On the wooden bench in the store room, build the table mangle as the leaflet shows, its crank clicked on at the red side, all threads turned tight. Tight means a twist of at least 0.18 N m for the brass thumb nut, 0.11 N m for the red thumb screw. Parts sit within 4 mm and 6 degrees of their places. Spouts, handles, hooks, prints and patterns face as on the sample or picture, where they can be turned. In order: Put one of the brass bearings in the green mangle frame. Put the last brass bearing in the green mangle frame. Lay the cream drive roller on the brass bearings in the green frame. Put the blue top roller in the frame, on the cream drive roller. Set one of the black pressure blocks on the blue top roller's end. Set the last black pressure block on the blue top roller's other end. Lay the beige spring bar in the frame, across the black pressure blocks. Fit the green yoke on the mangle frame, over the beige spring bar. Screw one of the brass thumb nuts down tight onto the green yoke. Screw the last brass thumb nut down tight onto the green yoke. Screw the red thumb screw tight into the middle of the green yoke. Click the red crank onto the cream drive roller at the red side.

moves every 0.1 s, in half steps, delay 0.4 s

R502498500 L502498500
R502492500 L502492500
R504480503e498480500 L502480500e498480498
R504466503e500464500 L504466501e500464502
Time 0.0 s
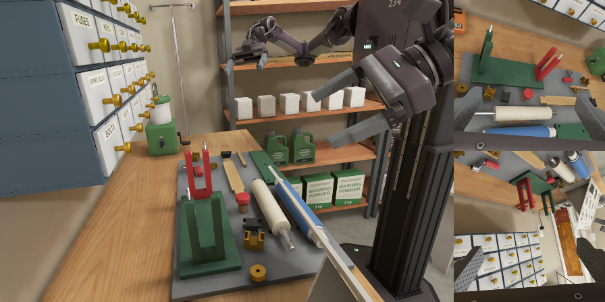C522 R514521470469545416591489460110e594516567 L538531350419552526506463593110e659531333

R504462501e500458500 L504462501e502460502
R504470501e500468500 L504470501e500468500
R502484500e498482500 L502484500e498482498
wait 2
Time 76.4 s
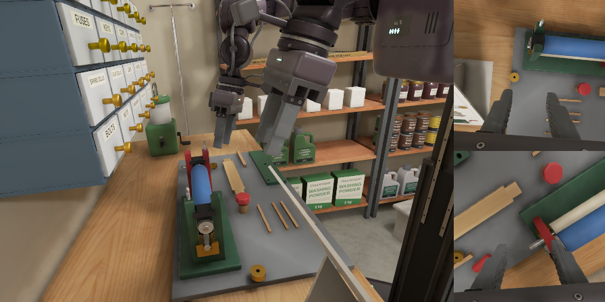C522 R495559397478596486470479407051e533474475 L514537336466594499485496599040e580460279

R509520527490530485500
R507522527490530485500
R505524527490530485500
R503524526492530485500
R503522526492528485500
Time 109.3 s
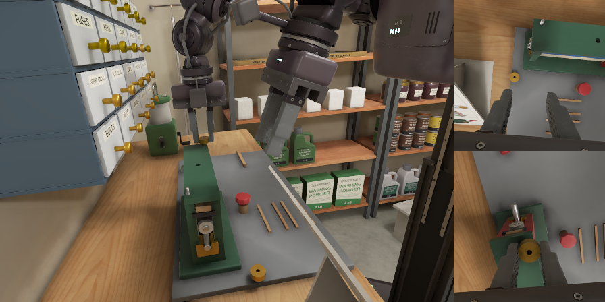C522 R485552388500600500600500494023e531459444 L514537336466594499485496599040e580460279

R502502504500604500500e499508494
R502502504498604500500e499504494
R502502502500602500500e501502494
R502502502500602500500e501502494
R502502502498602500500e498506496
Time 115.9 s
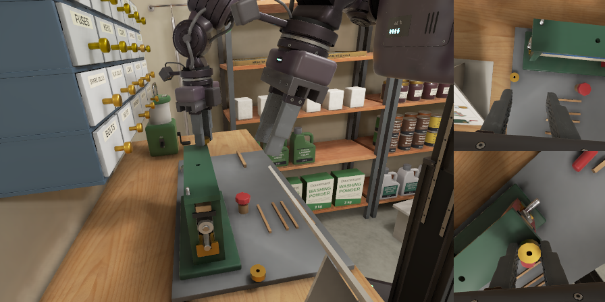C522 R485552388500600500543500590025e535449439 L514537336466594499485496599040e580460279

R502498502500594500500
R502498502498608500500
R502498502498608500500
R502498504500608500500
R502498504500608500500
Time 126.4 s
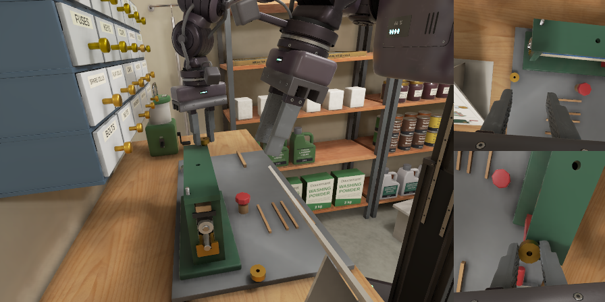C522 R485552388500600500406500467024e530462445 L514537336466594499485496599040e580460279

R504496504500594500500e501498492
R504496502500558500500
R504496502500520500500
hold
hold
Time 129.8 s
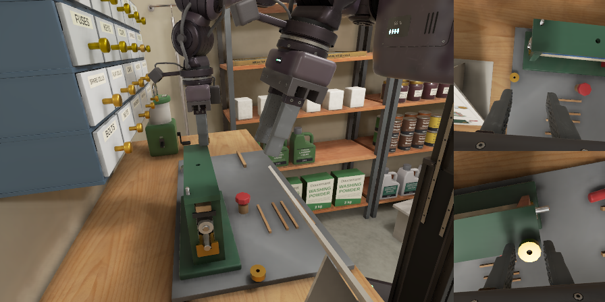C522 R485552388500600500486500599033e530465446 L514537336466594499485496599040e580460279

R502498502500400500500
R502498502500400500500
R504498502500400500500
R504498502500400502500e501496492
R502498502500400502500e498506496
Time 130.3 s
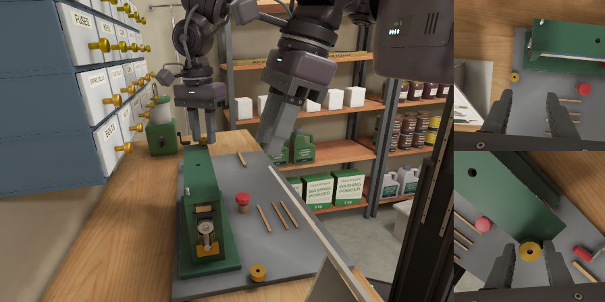C522 R485552388500600500407500537033e532456443 L514537336466594499485496599040e580460279

R502500504500402500500e498508496
R502500504500400500500e498508496
R504498502500400500500
R504498502500400500500e501500492
R504498502500400500500e496508496
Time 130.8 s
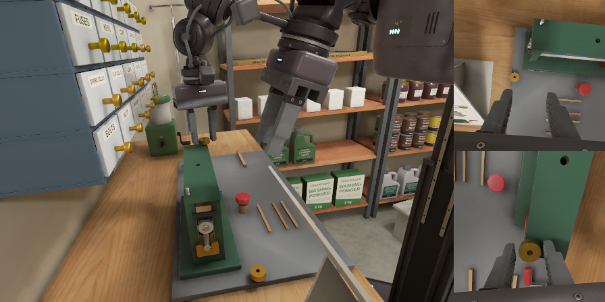C522 R485552388500600500412500453033e533454442 L514537336466594499485496599040e580460279

R504498502500400500500e496510496
R502500504500398500500
R502500504500400500496e501504494
R502498500500400502500e498508498
R502498502500422500496
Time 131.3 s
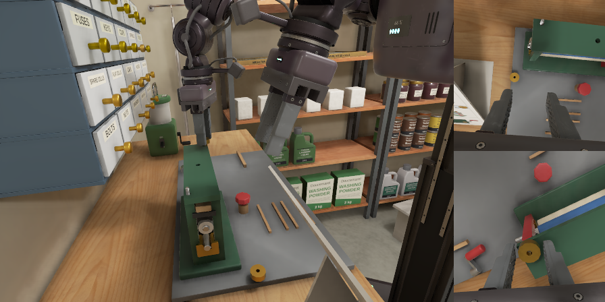C522 R486552388500600500489500401033e533454442 L514537336466594499485496599040e580460279

R504498504500464500500
R504498502498492500496e496508500
Re496510500
R502498502500500500496
hold
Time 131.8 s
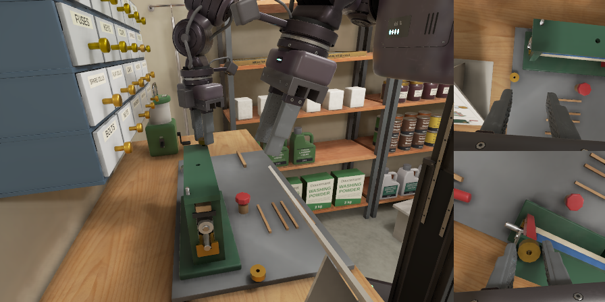C522 R485552388500600500566500425029e533454441 L514537336466594499485496599040e580460279

R504498500500500500496
hold
R504498502500500500496
R504498502500500500505
R504498502500524500500
R504498500500562500500
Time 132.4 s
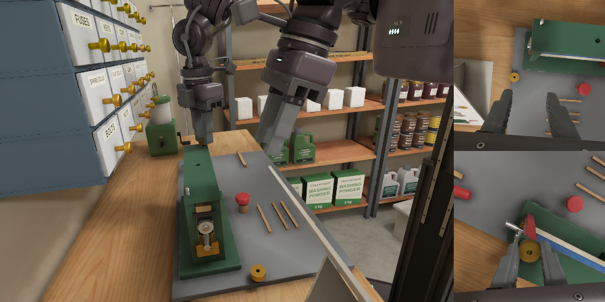C522 R485552388500600500567500426024e533454442 L514537336466594499485496599040e580460279

R504498500500588500500
R504498502500596500500
R504498502500596500500
R502498502500596500500
R504498502500596500500e496516496
R504498502500596500500e499508494
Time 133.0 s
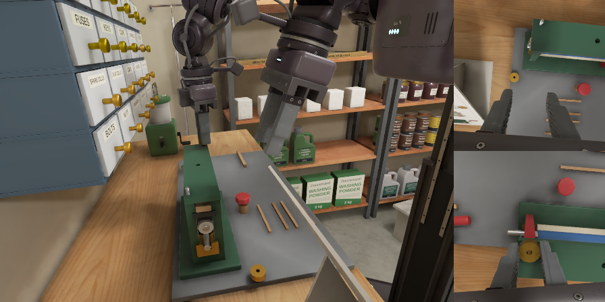C522 R486552388500600500523500403024e532457443 L514537336466594499485496599040e580460279

R504498502500596500500e501500492
R504498502500596500500e501500490
R504498502500596500500e501504494
R504498502500596500500e501502494
R504498502500596500500e500504496
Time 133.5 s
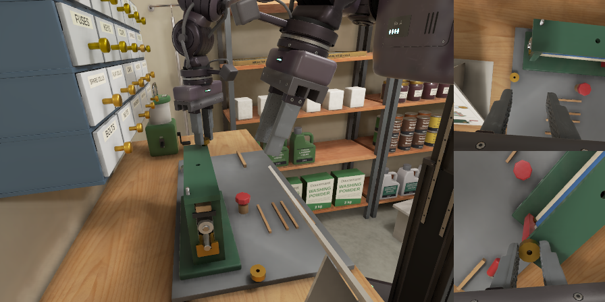C522 R485552388500600500436500423024e530462445 L514537336466594499485496599040e580460279

R504498502500596500500e500504496
R504498504500596500500e499508494
R504498504500596500500e500502496
R504498502500574500500
R506498503500534500500
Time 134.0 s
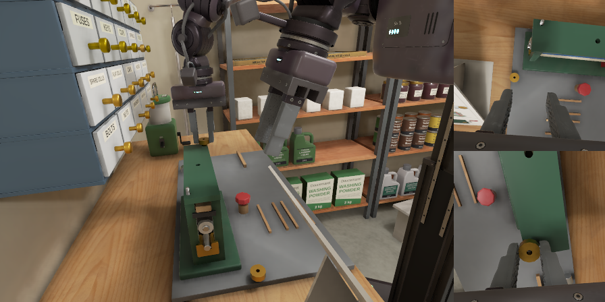C522 R485552388500600500401500514024e530462445 L514537336466594499485496599040e580460279

hold
hold
hold
R506498503500532500500e503494492
R506498503500566500500
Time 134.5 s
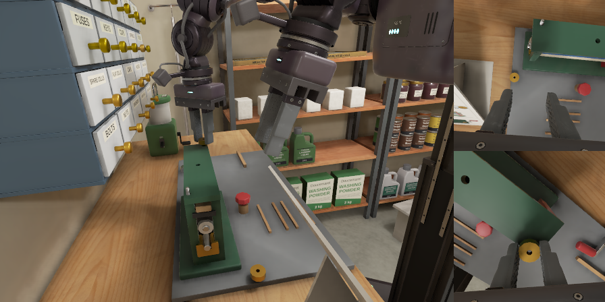C522 R485552388500600500422500562024e530462445 L514537336466594499485496599040e580460279

R506498503500578500500e501502494
R506498503500578500510
R506498503500578500509e498512496
R506498503498574500500
R506498503498544500500
R506498503500508500500
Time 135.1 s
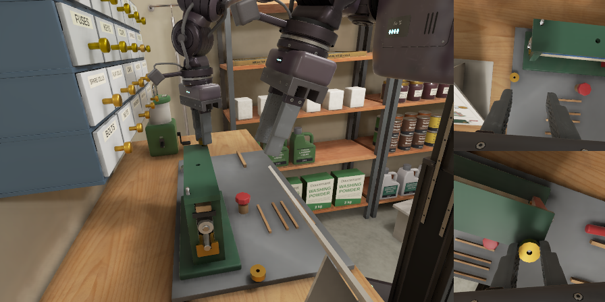C522 R485552388500600500452500588024e530461445 L514537336466594499485496599040e580460279

R502498502500460500500
R500498502500420500500
R502500502500404500500e506478485
R504500502500402500500
R504498502500402500500
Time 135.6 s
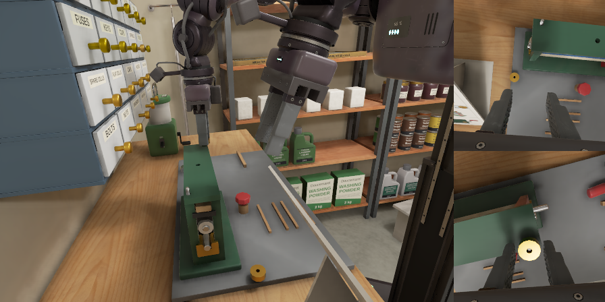C522 R486552388500600500499500600033e530464446 L514537336466594499485496599040e581460279

R504498502500400500500
R502498502500400500500e510478483
R502498502500402500500e507486487
R502498504500402500500e503498494
R502498502500402500500e501502494
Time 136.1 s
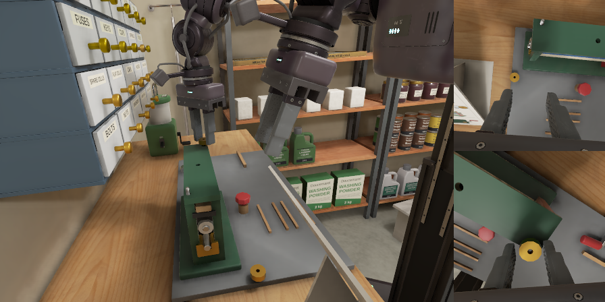C522 R486552388500600500423500564033e531458444 L514537336466594499485496599040e580460279

R502498502500402502500e498504496
R504500504500402502500e498504496
R504500504500402500500e501502494
R504498502500402500496e499506494
R502498502500402500500e498508496
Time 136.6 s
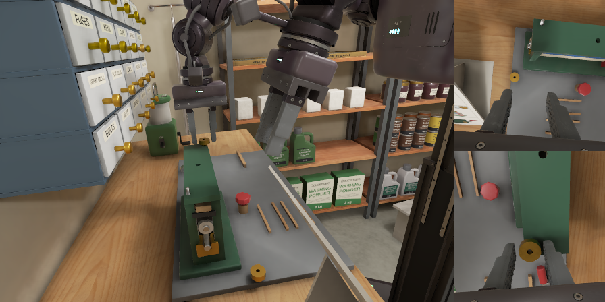C522 R485552388500600500404500473033e533454442 L514537336466594499485496599040e580460279

R502500502500408500496
R504500502500442500500
R504498502500480500496
hold
R502498502500502500496
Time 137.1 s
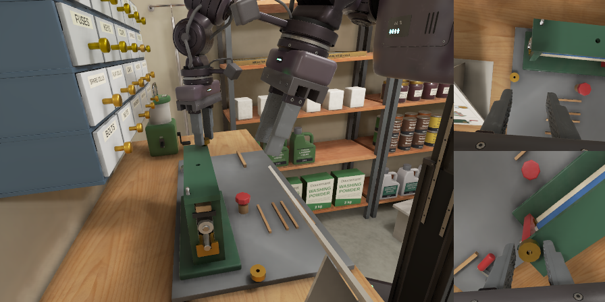C522 R485552388500600500474500403030e533454442 L514537336466594499485496599040e580460279

hold
R502498502498500500496
hold
R502498502500500502496
R504498502500500502505
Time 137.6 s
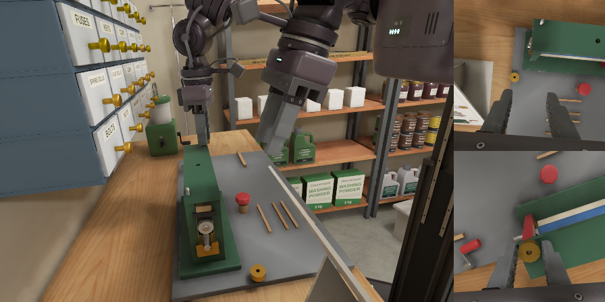C522 R486552388500600500490500400025e533453441 L514537336466594499485496599040e580460279

hold
R504498502500500500500
R504498502500522500500
R504498502500562500500
R504498502500590500500
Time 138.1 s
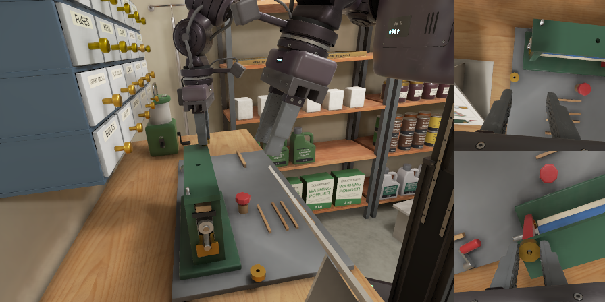C522 R485552388500600500491500400024e533453442 L514537336466594499485496599040e580460279

R504498502500598500500
R504498502498598500500
R504498502498596500500
R504498502498598500500e494518495
R504498502498598500500e499506494
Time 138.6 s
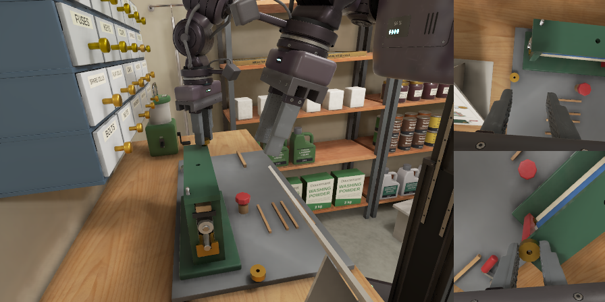C522 R485552388499600500443500418024e532456443 L514537336466594499485496599040e580460279

R504498502500596500500e501502490
R504498502500598500500e499508492
R504498502498598500500e499504494
R504498502498598500500e499504492
R504498502500576500500e501500490
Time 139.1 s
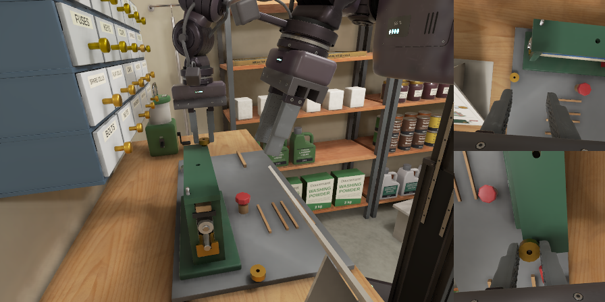C522 R485552388499600500400499507024e531461445 L514537336466594499485496599040e580460279

R506498503500536498500
hold
hold
R504498502498544500500e498508496
R504498502498588500510e498508496
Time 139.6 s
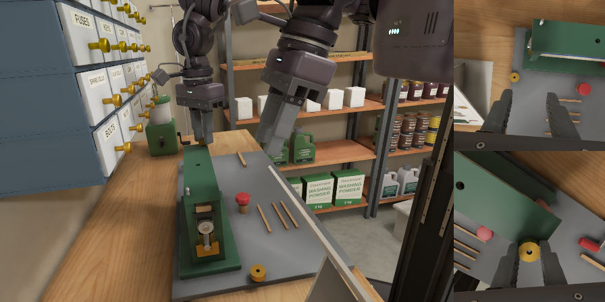C522 R485552388500600500429500571024e531461444 L514537336466594499485496599040e580460279

R506498503500604500509
R504498502500598500500
R502498502498562500500
R502500502500514500500
R504500502500462500500e503488488
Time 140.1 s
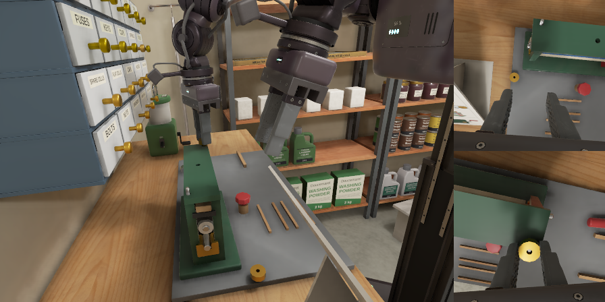C522 R485552388500600500464500593025e531461445 L514537336466594499485496599040e580460279

R504498502500420500500
R502496502500404500500
R504498502500402500500
R502498502500402500500e508480485
R502500504500400500500
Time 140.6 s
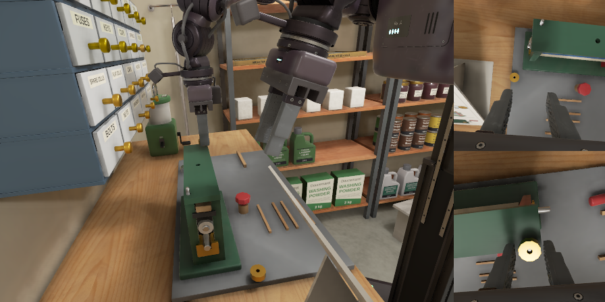C522 R486552388500600500469500595033e530462445 L514537336466594499485496599040e580460279

R502498502500400500500
R504498502500402500500
R504498502500402502500e503492492
R502498502498402502500e500500496
R502500504500402500500e498506496
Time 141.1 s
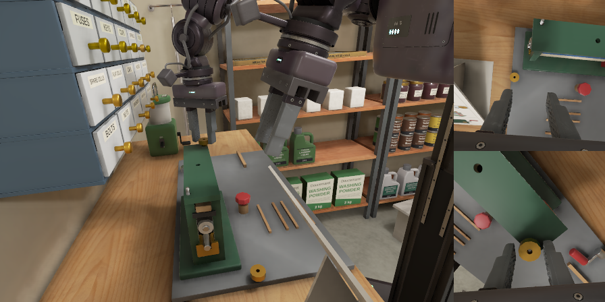C522 R485552388500600500408500538033e532457443 L514537336466594499485496599040e580460279

R504500504500402500500e497510494
R504498502500402500500
R504498502500402500496e501502492
R502498502500400500500e498508496
R502500502500408500496
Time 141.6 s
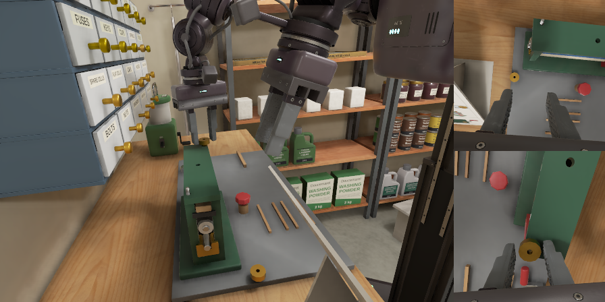C522 R486552388500600500415500447033e533454442 L514537336466594499485496599040e580460279

R502500504500444500500
R504498502500482502500
R504498502500498502496
hold
R502498502498500500496
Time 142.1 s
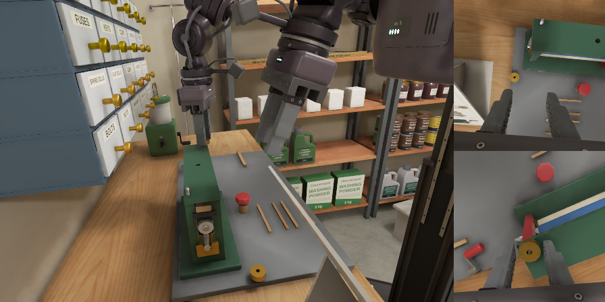C522 R486552388500600500487500401029e533454441 L514537336466594499485496599040e580460279

R502498502500500500496
R502498502500500500496
hold
R502498502500500500496
R502498502500500500505
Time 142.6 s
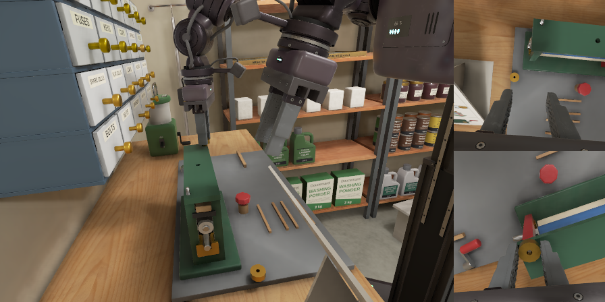C522 R486552388500600500490500400025e534453441 L514537336466594499485496599040e580460279

hold
R502498502500522500500
R502498502500562500500
R504498502498590500500
R504500502498598500500
R502500502500600500500
R502500502500600500505
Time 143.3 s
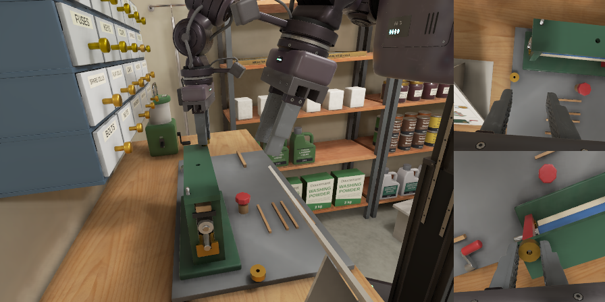C522 R485552388500600500477500403024e533455442 L514537336466594499485496599040e580460279

R504500504500600500500e494520499
R504500504500598500505e498508496
R504500502500600500505e499506490
R504498502500600500505e499508492
R504498502500600500500e499506490
